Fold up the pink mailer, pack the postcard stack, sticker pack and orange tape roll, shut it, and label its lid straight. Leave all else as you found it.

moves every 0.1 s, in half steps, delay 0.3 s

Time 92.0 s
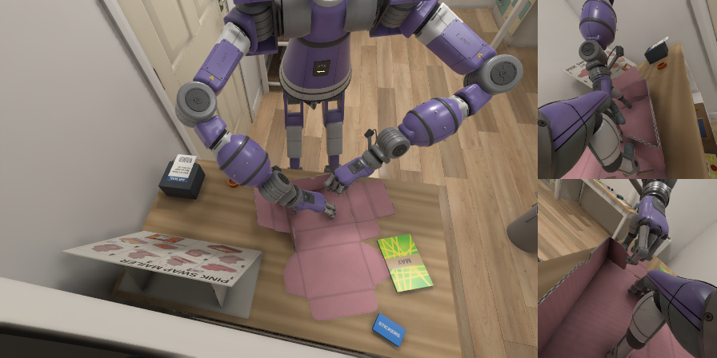C558 R514701339502600498600498499096t516489622i521606624m503610625r488607621e443608371 L534692355477597491591525534022t516479606i516427608m506456574r490460566e633624391

Rm498496503 L485510517t501500500
L498504500502504500500
Rm498495503 L502502498
Rt498503500m498495503 L508496490
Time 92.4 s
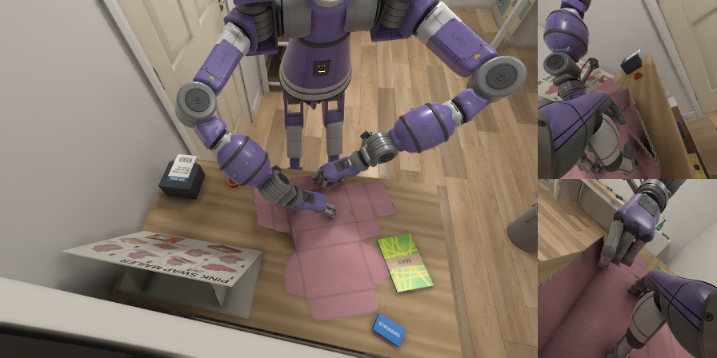C558 R514701339502600498600498498096t516489623i521606624m503610625r488607621e443608371 L527694361479598497597521512021t516478606i516427608m506456574r490460566e623615377

Rm498494503 L519486482t500501500
Rt498504501 L530476474
Rm498493503 L536472467
Rm499493503 L549464458500492500500e459370465
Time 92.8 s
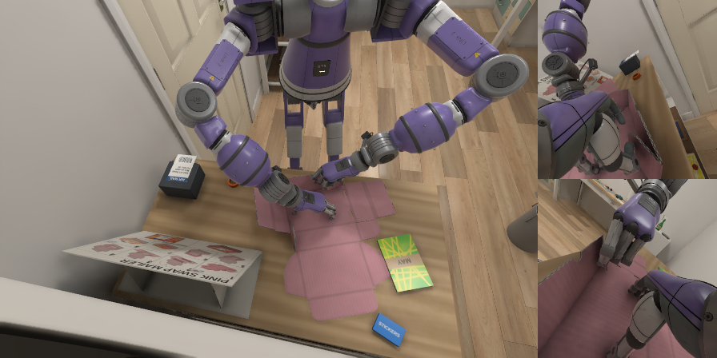C558 R514701339502600498600498498096t516489622i521606624m503609625r488607621e443608371 L528694361479598497597521512021t517478606i516427608m506456574r490460566e623613376

Rt499504501 L559456446500484498500e505416505
Rm499493503 L559468444502476500500e544474528
L553486435502470500500e551508533
Rm499492504 L550502432502464500500e551532535
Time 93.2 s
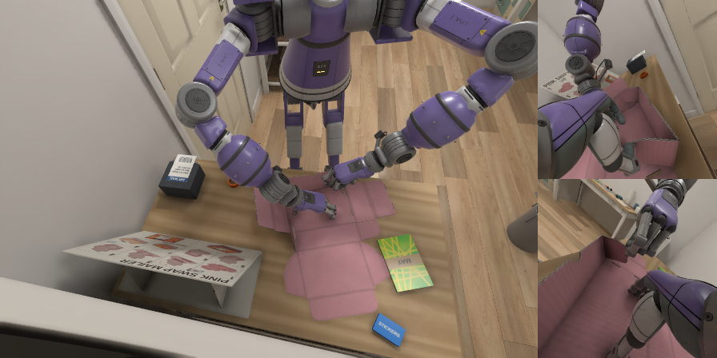C558 R515701339502600498600498498096t515489623i521606624m504609624r488607621e443607370 L538685352479598496596521517022t517479606i516427608m506456574r490460566e618588370

L551504425500464500500e548540540
L556518428500466500500e539550533
L560534430500468498500
Rm499491504 L558548432500470500500
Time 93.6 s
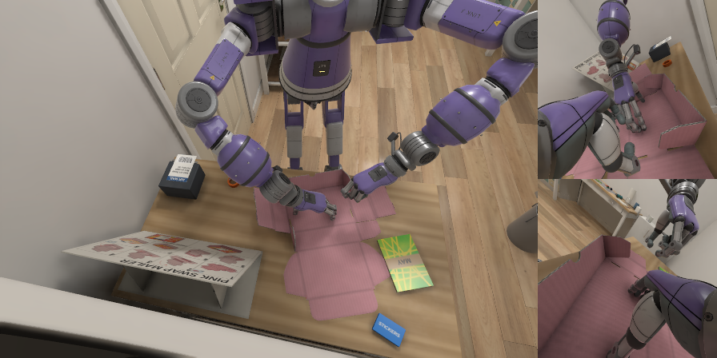C558 R515701339502600498600498498096t515490623i521606624m504608624r488607621e443608371 L548683341480598492590521537022t517479606i516427608m506456574r490460566e626590375

L555560437500474500500
L542566453500482500500
Rt499503500 L527564469500490500500
Rm499490504 L511542484
